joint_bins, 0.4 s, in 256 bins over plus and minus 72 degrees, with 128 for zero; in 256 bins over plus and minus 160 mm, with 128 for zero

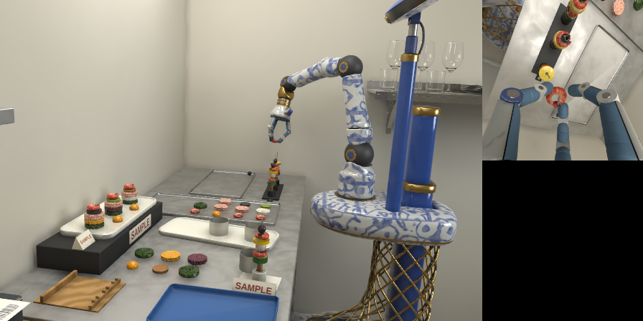R joints 41 7 2 103 19 72 -43, 410 -180 219, 17 26 -95, 98 -5 17, 30, tips 0 -25 146, 15 9 144, -21 13 147. Torso joints 507. Base. Camera 233 1734 498, 16 -97 -20, -98 -17 4

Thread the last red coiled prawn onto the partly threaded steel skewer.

129 125 128 130 127 132 122 26 128 127 128 130 128 129 126 128 129 128 128 128 128
